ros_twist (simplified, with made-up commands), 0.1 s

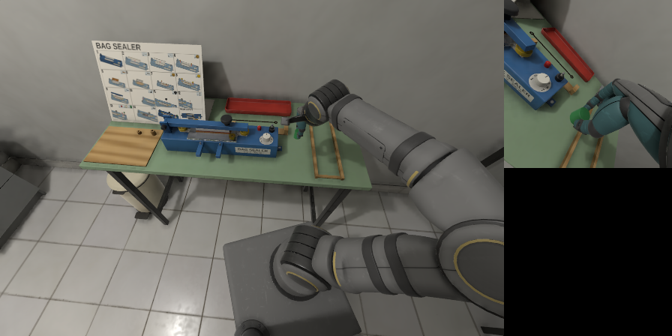R 395 -109 946, 0 0 -100, 95 -30 0, 8, tips 13 25 104, 13 53 105, 6 38 53. Base. Head -15 55. Camera 9 140 1377, 56 -15 -82, -25 -97 0

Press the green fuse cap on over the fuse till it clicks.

twist: {linear: {x: 0.000, y: 0.000, z: 0.000}, angular: {x: 0.00, y: 0.00, z: 0.00}}
gripper: {position: 0.000}
thumb: {thumb_x: 0.000, thumb_y: 0.000, thumb_z: 0.000}
index: {index_x: 0.000, index_y: 0.000, index_z: 0.000}
middle: {middle_x: 0.000, middle_y: 0.000, middle_z: 0.000}
cmd_vel: {linear: {x: 0.000, y: 0.000}, angular: {z: 0.00}}
head: {pan: 0.00, tilt: 0.00}
